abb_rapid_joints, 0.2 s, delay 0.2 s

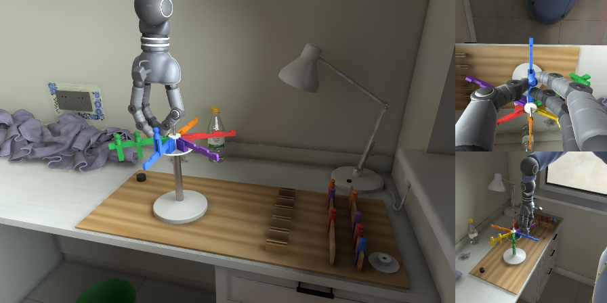R joints 109 52 -118 127 -70 3 76, 596 -270 296, -2 6 -100, 6 100 6, 2, tips 0 -13 176, 15 16 178, -15 8 175. Torso joints 851. Base. Camera -56 -615 558, 88 24 -41, 25 -97 -1
MoveAbsJ [109.4,52.0,-118.5,126.7,-69.8,3.4,75.6], vmax, fine, tool0;
g_MoveTo 1.9;
Set_thumb [0.0,-12.5,175.7];
Set_index [15.2,15.6,178.0];
Set_middle [-15.2,8.3,175.2];
Set_torso [850.9];
Set_base [0.0,0.0,0.0];

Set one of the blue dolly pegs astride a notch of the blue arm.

MoveAbsJ [106.8,51.4,-119.5,125.9,-68.3,0.5,72.3], vmax, fine, tool0;
g_MoveTo 0.0;
Set_thumb [0.0,-5.9,172.8];
Set_index [15.2,4.9,174.2];
Set_middle [-15.2,8.9,174.8];
Set_base [0.0,-0.1,0.0];
